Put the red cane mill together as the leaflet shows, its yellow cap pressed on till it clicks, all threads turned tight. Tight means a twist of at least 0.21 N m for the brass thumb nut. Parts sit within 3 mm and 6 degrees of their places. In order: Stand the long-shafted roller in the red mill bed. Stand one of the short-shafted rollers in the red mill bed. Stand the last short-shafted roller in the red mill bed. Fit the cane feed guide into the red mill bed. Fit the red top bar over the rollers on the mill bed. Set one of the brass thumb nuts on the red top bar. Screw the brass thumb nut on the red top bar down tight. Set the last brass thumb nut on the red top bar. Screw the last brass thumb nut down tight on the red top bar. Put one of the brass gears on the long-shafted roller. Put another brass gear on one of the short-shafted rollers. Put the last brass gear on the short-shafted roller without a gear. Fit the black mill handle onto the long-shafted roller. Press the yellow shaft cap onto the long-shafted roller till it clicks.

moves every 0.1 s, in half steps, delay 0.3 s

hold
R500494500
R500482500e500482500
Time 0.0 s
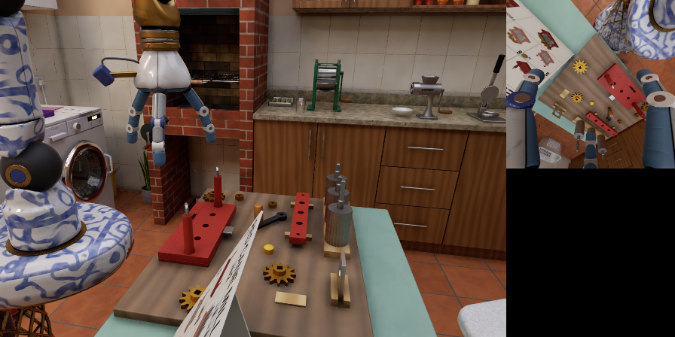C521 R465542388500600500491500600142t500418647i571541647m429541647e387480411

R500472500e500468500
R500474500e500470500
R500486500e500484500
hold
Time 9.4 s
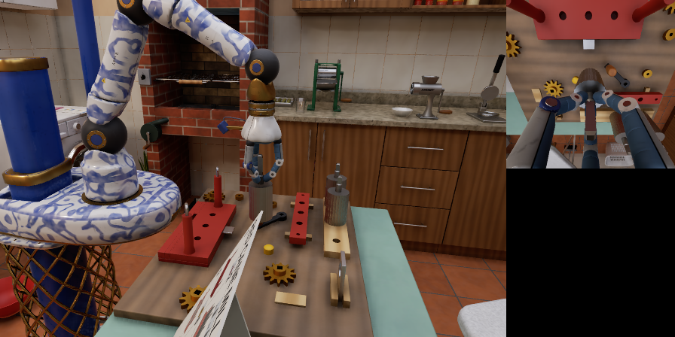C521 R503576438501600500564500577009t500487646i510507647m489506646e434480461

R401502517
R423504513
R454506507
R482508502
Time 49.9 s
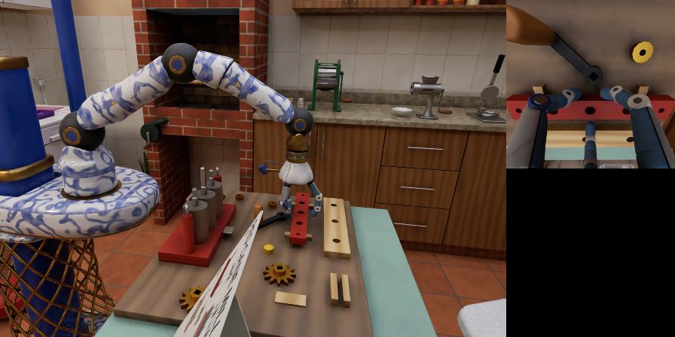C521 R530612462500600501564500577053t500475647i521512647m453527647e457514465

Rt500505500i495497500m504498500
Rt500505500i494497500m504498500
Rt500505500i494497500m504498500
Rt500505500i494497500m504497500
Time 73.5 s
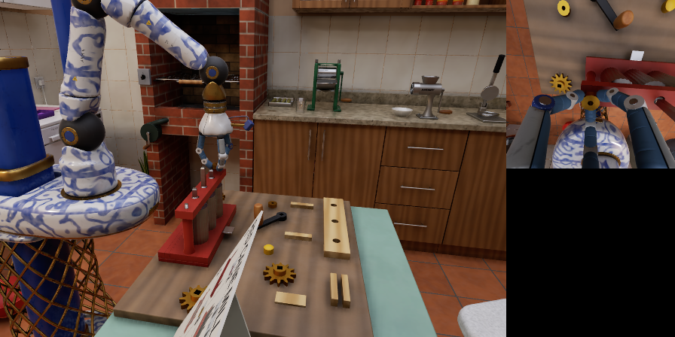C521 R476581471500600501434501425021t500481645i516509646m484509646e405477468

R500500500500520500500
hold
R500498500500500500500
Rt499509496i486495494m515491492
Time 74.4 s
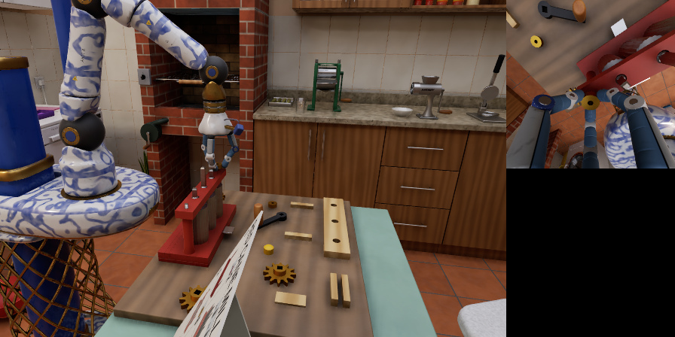C521 R476581471501600501405501468023t500480646i517510646m483509647e405477469

R500500500498394499500i501501499m500501499
R500500500500394500500t500500499
R500500500500392500500t500501500
R500500500499392497500
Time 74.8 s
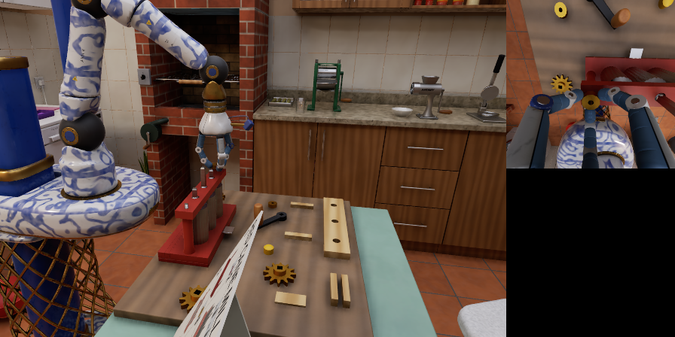C521 R476581471501600501446501416027t500479645i519511646m482510647e405477468

R500500500499394497500
R500500500500394500500
R500500500500394500500e502500489
R500500500498394499500
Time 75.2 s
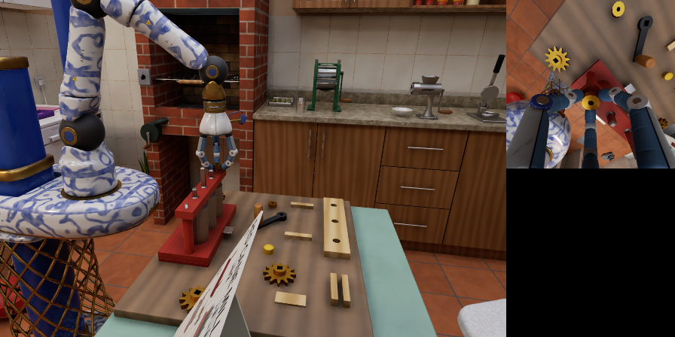C521 R476581471501600501524501403027t500479645i519511645m481510646e405477468

R501500498498394499500m501500500
R500500500500392500500t500499500m499501500
R500498500500392500500i501500501
R500498500498394499500
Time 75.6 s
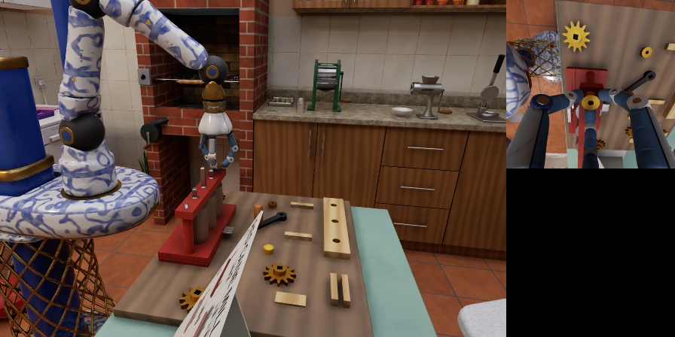C521 R476581471501600501587499450027t500479645i519511645m481510646e405477466

R500500500498394499500t500499501
R500500500498394499500m499501500
R500500500498394499500t500498501
R500500500500394500500i501501500
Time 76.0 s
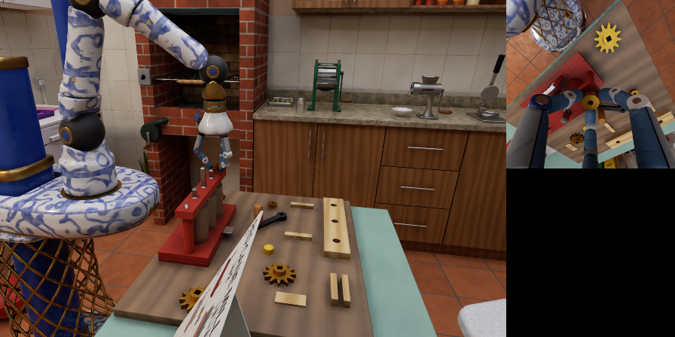C521 R476581471501600501596499529029t500478645i520511646m480511646e405477466

R500500500500394500500
R500500500498394499500
R500500500498392499500
R498500499498392499500
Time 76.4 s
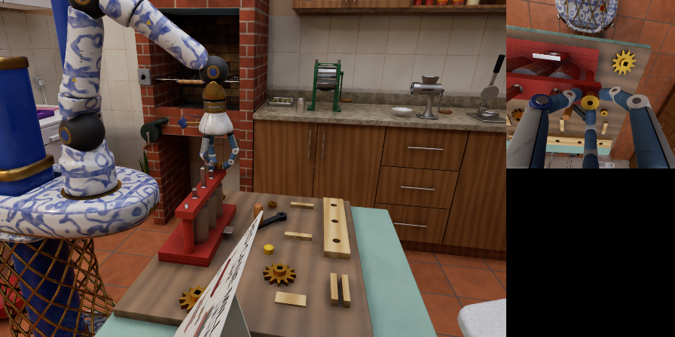C521 R476581471500600501545498589031t500477646i520512646m479512646e406477465

R500498500498394499500
R500498500498394499500e499502487
R500500500500394500500
R500500500500394500500
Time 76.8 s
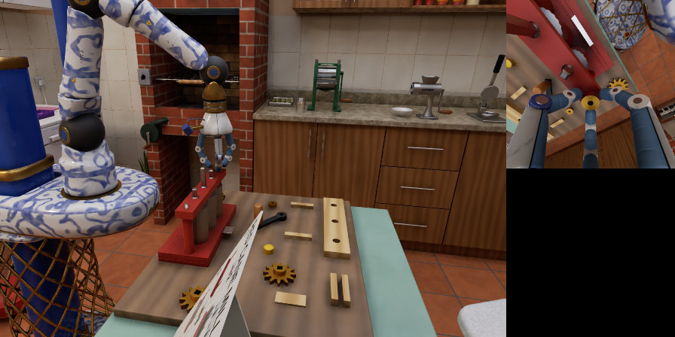C521 R476581471501600501466499594032t500476646i521512646m479512646e406477464

R500500500499400497500
R500500500501438498500
R500500500500478500500
hold
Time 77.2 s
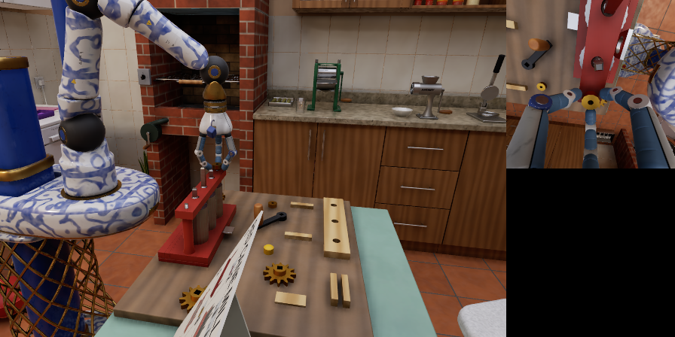C521 R476581472501600501409500541032t500476646i521512646m479512646e406477461

hold
R499498497500504500500t500502500i498499500m501499500
R499498497500508500500t500505500i496498500m503498500
R501498498500516500500
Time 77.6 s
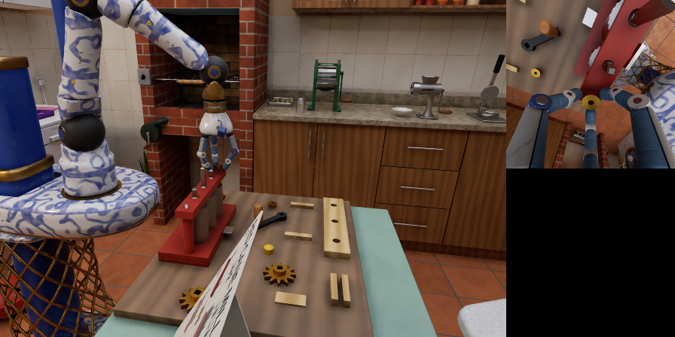C521 R476581472501600501403500524032t500476646i521512646m479512646e406477461

R500500500500532500500t500505500i496498500m503498500
R500500500502562501500t500499500i496498500m503498500
R500500500502590501500t500501500i500499500m501500500
R500500500500602500500t500507497i492497496m507496497
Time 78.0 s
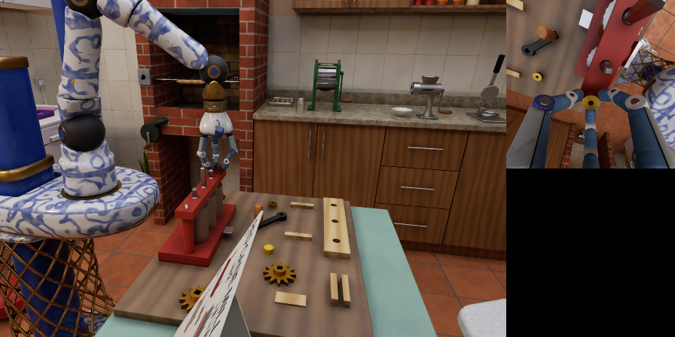C521 R476581471501600501406500533025t500480647i518511646m481511646e405477461

R500500500500606500500t500513494i485493492m514491492
R500500500502606501500t500515493i481491489m518488489
R502498501502606501500
R502498501502606501500
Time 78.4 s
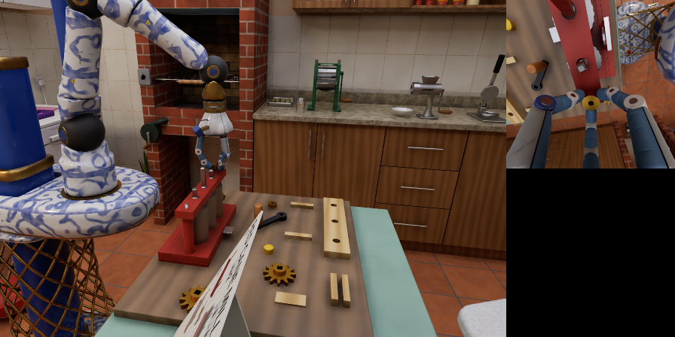C521 R476581471501600501447500585022t500482646i518508646m483511646e405477462

R502498501502606501500
R502498501502606501500i481493490
R502498501502606501500
R503498499500606500500
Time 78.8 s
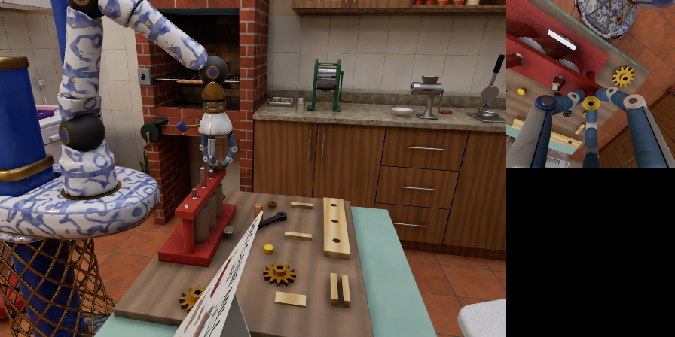C521 R476581471501600501524499597021t500483646i517507646m484511646e405477464

R503498499500604500500
R503498499502604501500
R503498499502606501500
R501498498502606501500
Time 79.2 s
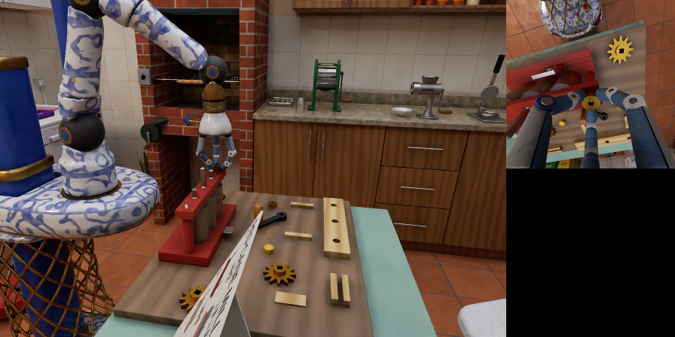C521 R475581471501600501587499550021t500483646i517507646m484511646e405477465

R501498498500606500500
R502498497500606500500
R502498497502606501500
R502498497502606501500
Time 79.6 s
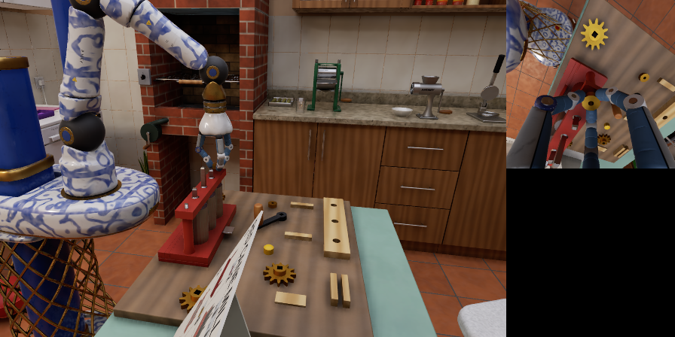C521 R476581471500600501596500473021t500483646i517507646m484511646e405477466

R499498497500606500500i481494490
R499498497500606500500
R499498497500606500500
R499498497500606500500
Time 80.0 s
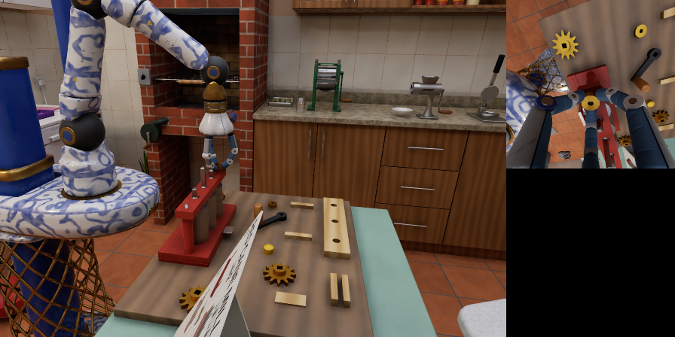C521 R476581472500600501547501412021t500483646i517507646m484510646e406477467

R499498497500606500500
R499498497502606501500
R498498499502606501500
R498498499500606500500
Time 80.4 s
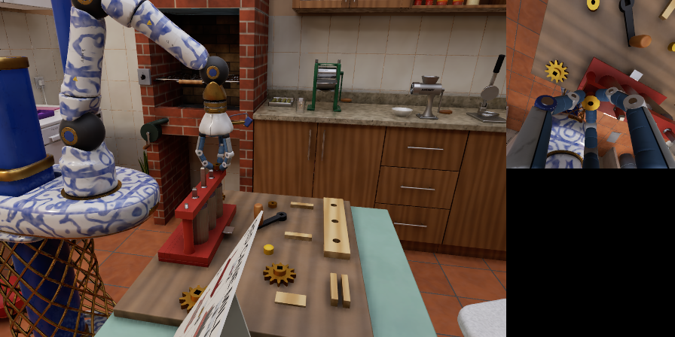C521 R476581471501600501469501405021t500483646i517507646m484510646e406477468

R498498499500598500500
R498498499500560500500
hold
R498498499500504500500t500512494i484496493m514491492
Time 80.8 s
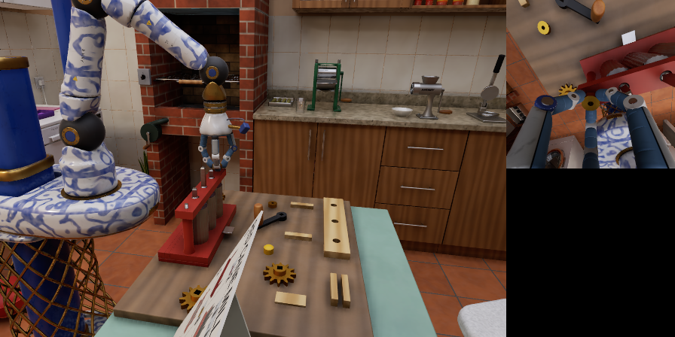C521 R476581471501600501410501456021t500483646i516508645m484510646e405477469

Rt500510495i487498495m511493494
Rt500511495i485497494m514492493
R499498502499498502500t500509496i488496495m512493495
R497498501499490502500t500503498i496498498m504498498
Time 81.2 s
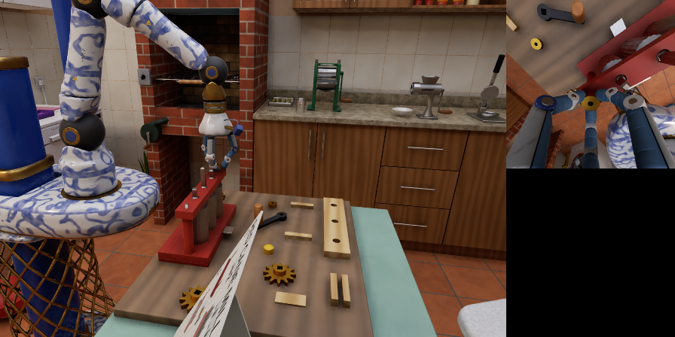C521 R476581471501600501404502473021t500483646i516508646m483510646e405477469

R497498501500474500500t500499500i501500500m500500499
R497498501500440500500t500499500m499501500
R500500500500410500500t500499500i502501500
R500500500500396500500t500499499i502501499m498502500
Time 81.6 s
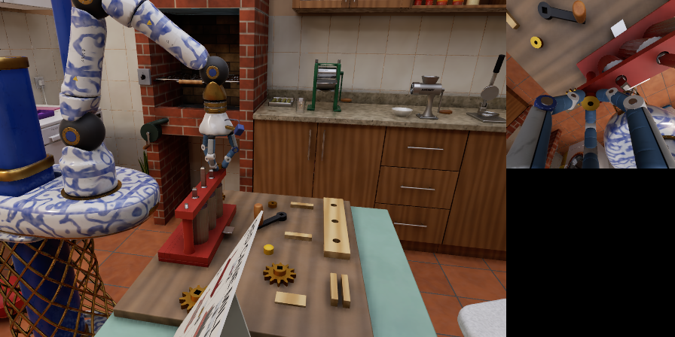C521 R476581471501600501405501467022t500482646i516509646m482510646e406477469

R499500502498394499500t500499500
R498500499499394497500t500499500
R500500500500394500500m501500500
R500498500500394500500
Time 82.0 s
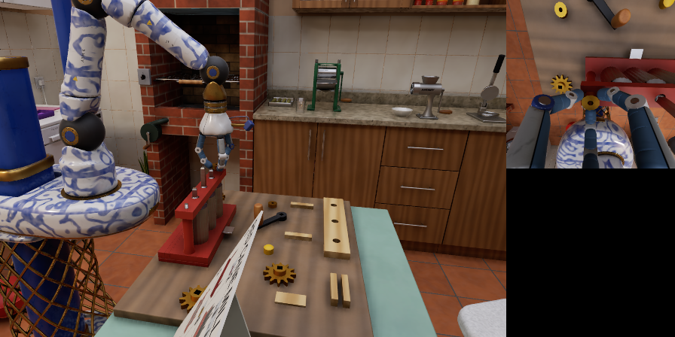C521 R476581471500600501446501416027t500479646i519510646m480511646e406477468

R500498500498392499500
R500500500498392499500t500499500i500501501
R500500500500394500500i501501501m499500501
R501500498500394500500t500498500e501500488
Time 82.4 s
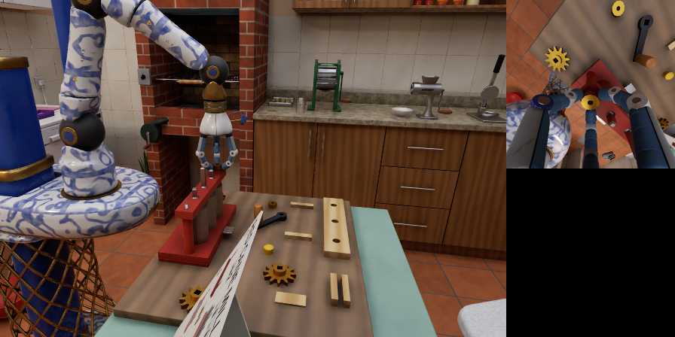C521 R476581471501600501524501403028t500478646i519510645m481512646e405477468

R500500500500394500500i501501500
R500500500498394499500m499500500
R500500500499394497500
R500498500500394500500
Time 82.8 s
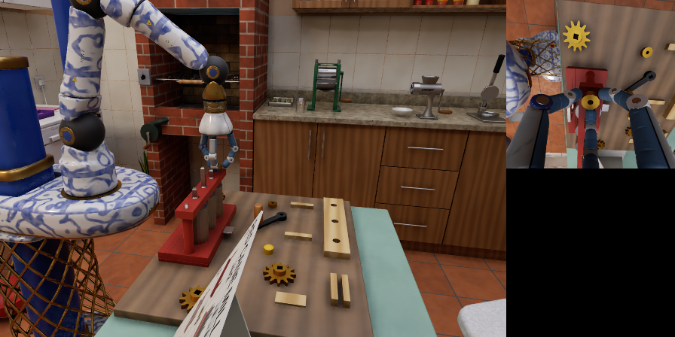C521 R476581471501600501587500451030t500477647i520511646m480512647e405477466

R500498500500394500500
R500500500498394499500
R500500500498392499500
R500500500498392499500
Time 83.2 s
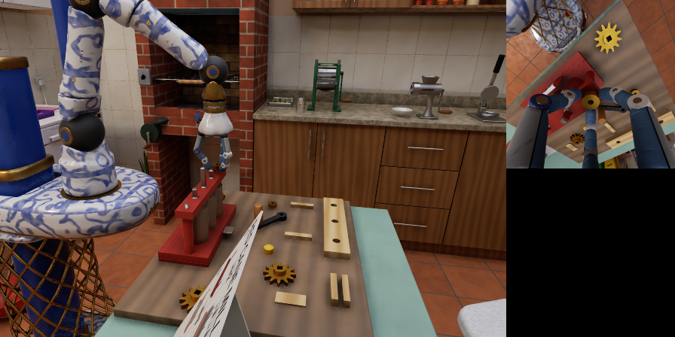C521 R476581471501600501596499529032t500476647i521512646m479512647e405477465

R500500500500394500500
R498500499498394499500
R500500500498394499500
R500498500498394499500
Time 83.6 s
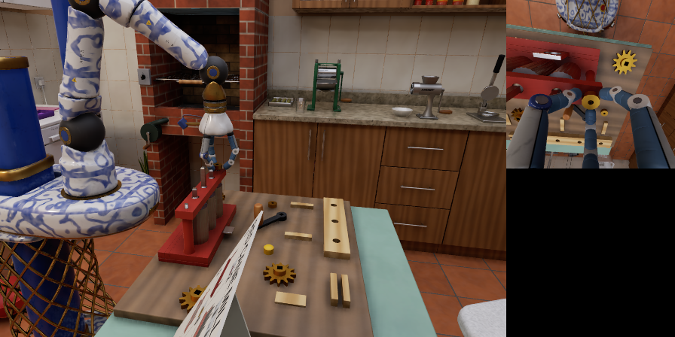C521 R476581471501600501545499589032t500476647i521512646m479512647e405477465

R501498498500394500500
R500500500500394500500
R500500500498394499500
R500500500498392499500e499502487
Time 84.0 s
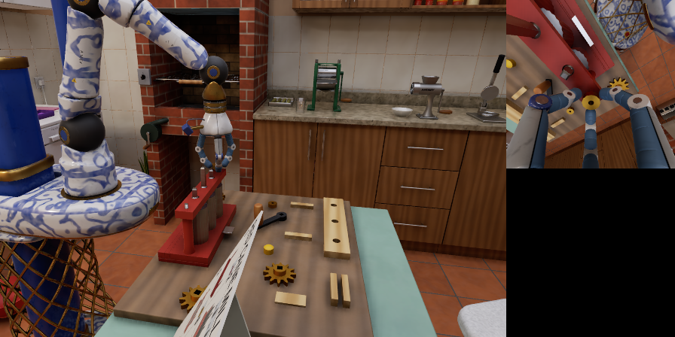C521 R476581471501600501467499594032t500476647i521512646m479512647e406477464

R500500500498400499500
R500500500501438498500
hold
R500500500500498500500
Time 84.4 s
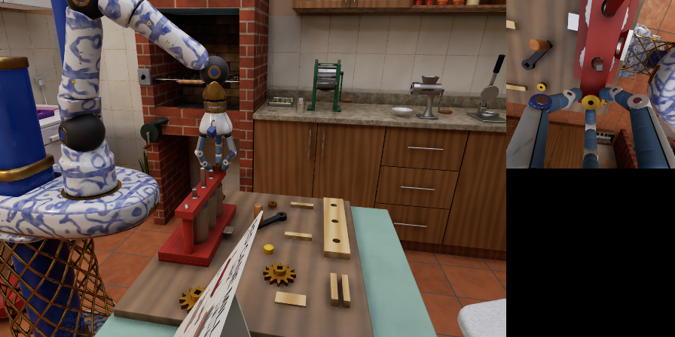C521 R476581471500600501409500541032t500476647i521512646m479512647e406477462

hold
hold
R498498499500502500500t500503500i498500500m502499500
R498498499500506500500t500505500i497498500m504497500
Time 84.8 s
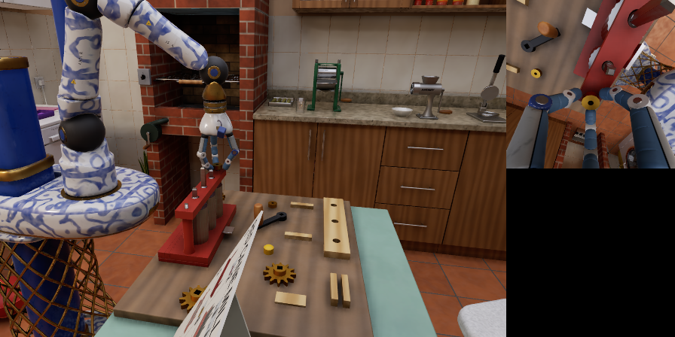C521 R476581471501600501403500524032t500476647i521512646m479512647e406477461

R500500500500516500500
R500500500500532500500t500505500i497498500m504497500
R500500500500562500500t500500499i496498501m500500499
R500500500502590501500t500501499i500501500m502499499
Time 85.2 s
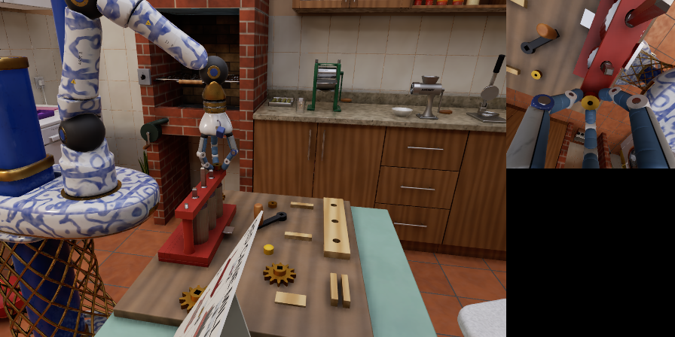C521 R476581471501600501404500528027t500479647i519511646m481511647e405477461

R500500500502604501500t500506497i493497496m509494495
R501500498502606501500t500513495i487493492m516489492
R500500500502606501500t500516493i482490490m519487489
R498498499501606503500
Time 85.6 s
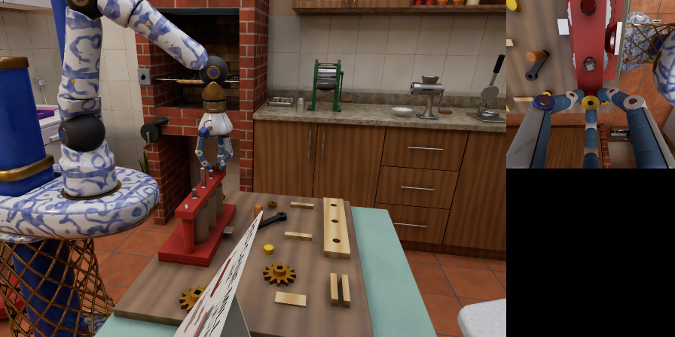C521 R476581471501600501431500573025t500480646i518510647m482511647e405477462

R498498499501606503500m517488490
R500498500500606500500
R500498500500606500500i482490490
R500498500502604501500
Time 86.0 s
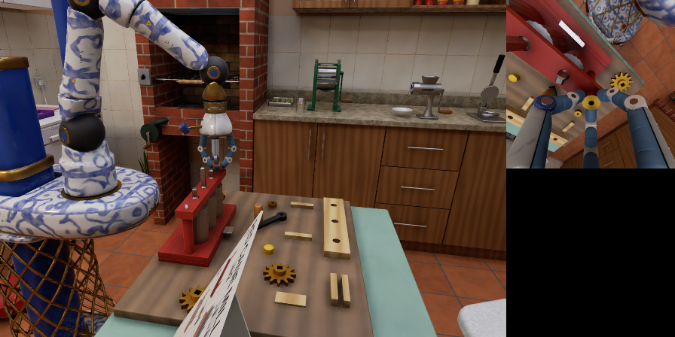C521 R476581471500600501505499600021t500483646i517509646m484510646e406477463

R500498500502604501500
R500498500502606501500
R500498500502606501500
R500498500500606500500
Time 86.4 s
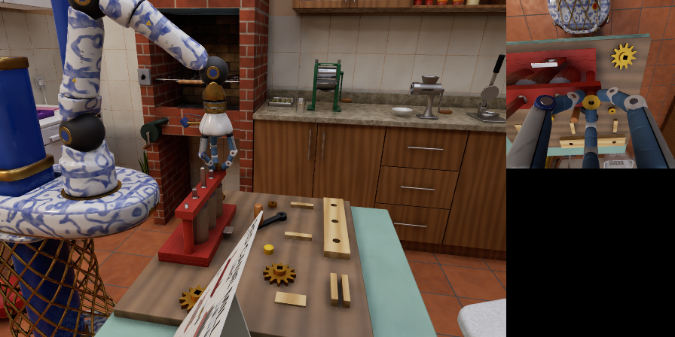C521 R476581471501600501575499566021t500482646i517509646m485510646e406477465

R502498501500606500500
R502498501502606501500
R501498498502606501500
R501498498500606500500
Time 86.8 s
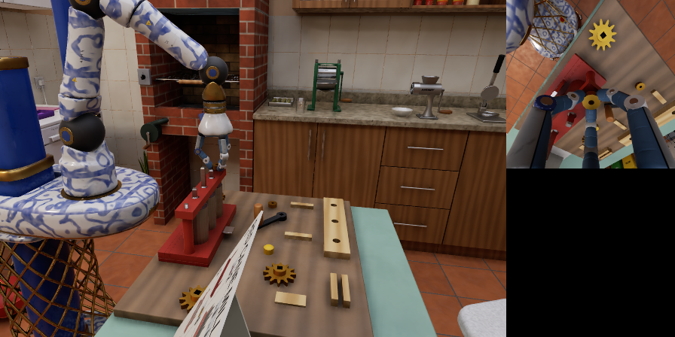C521 R476581471501600501600499492021t500482646i517509646m485510646e405477466

R501498498500606500500
R501498498500606500500
R501498498500606500500
R501498498501606498500
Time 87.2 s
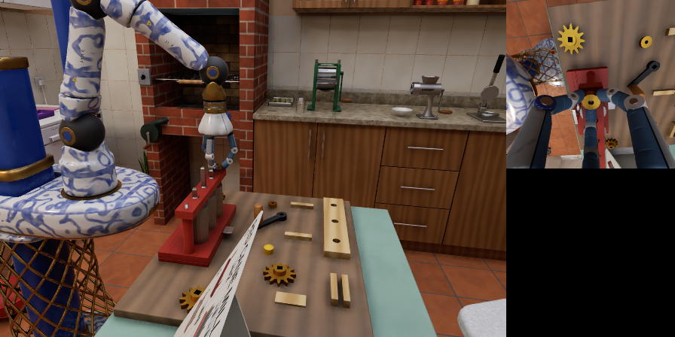C521 R475581471500600501563500423021t500482646i517509646m485509646e406477467

R501498498503606499500
R501498498502606501500
R501498498499606502500
R501498498500604500500
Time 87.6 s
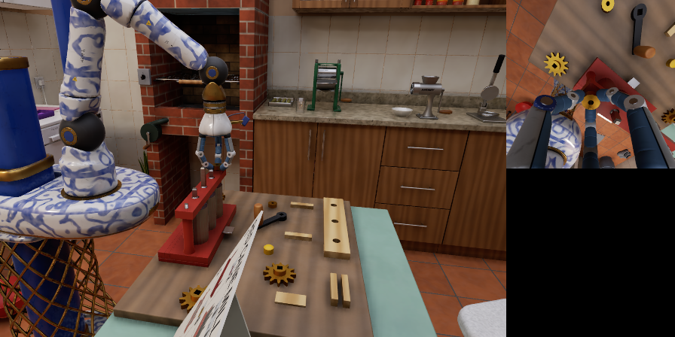C521 R476581471501600501488501401021t500482646i517509646m484509646e405477468

R501498498500604500500
R499498497502598501500
R499498497500562500500
R499498497500522500500
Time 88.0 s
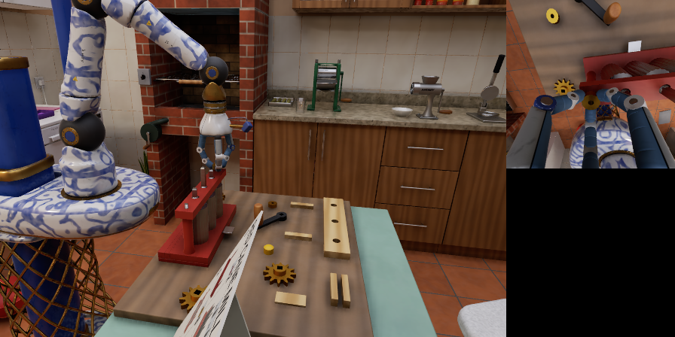C521 R476581471501600501421501439021t500482646i516509646m484509646e405477468

hold
hold
R499498497500490500500t500508497i491495496m509494496
R499498497500474500500t500499500i500499500m501500500
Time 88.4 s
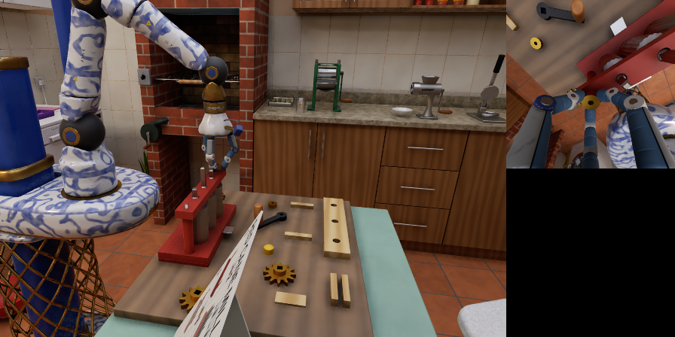C521 R476582471501600501404501473021t500482646i516509646m484509646e405477469

R499498497498440499500i501500500m500501500
R500500500498408499500t500499500i502500500m500501500
R500500500498396499500t500499499i502501499m500501499
R500500500498394499500t500498500i503501500m499502499
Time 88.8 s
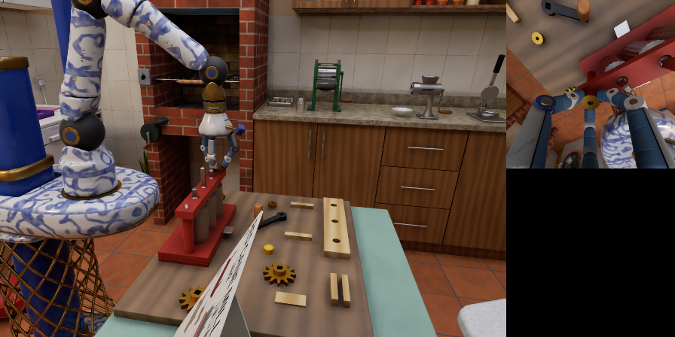C521 R476581471501600502409501459024t500480647i516510646m482509647e405477469

R498500499498392499500t500498500
R498500499498392499500t500498500i501500500
R500498500500394500500
R500498500500394500500
